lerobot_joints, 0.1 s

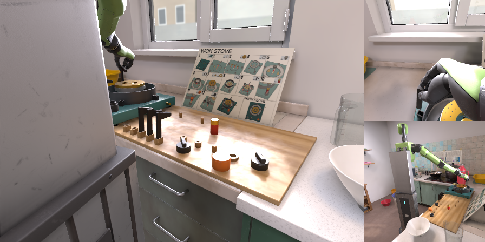R joints -1 52 48 -40 133, 340 -766 987, 49 -31 -81, -45 -89 7, 3, tips 16 37 124, 23 55 126, 6 55 125, -10 43 56. Torso joints 931. Base. Camera -327 76 1097, 37 -86 -35, -92 -39 -2
{"j1.pos": -1.4, "j2.pos": 52.3, "j3.pos": 47.6, "j4.pos": -40.0, "j5.pos": 132.5, "grip.pos": 3, "thumb_x.pos": 15.6, "thumb_y.pos": 37.2, "thumb_z.pos": 124.3, "index_x.pos": 23.2, "index_y.pos": 55.5, "index_z.pos": 125.7, "middle_x.pos": 6.3, "middle_y.pos": 55.5, "middle_z.pos": 125.1, "ring_x.pos": -10.4, "ring_y.pos": 43.4, "ring_z.pos": 56.1, "t1.pos": 931.0, "forward.pos": 0.0, "left.pos": 0.0, "turn_left.pos": 0.0}

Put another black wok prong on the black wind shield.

{"j1.pos": 6.1, "j2.pos": 50.1, "j3.pos": 43.8, "j4.pos": -48.5, "j5.pos": 129.5, "grip.pos": 0, "thumb_x.pos": 18.0, "thumb_y.pos": 51.2, "thumb_z.pos": 119.3, "index_x.pos": 21.6, "index_y.pos": 46.9, "index_z.pos": 122.5, "middle_x.pos": 5.9, "middle_y.pos": 50.3, "middle_z.pos": 122.9, "ring_x.pos": -10.4, "ring_y.pos": 43.5, "ring_z.pos": 56.1, "t1.pos": 931.0, "forward.pos": 0.1, "left.pos": 0.0, "turn_left.pos": 0.0}
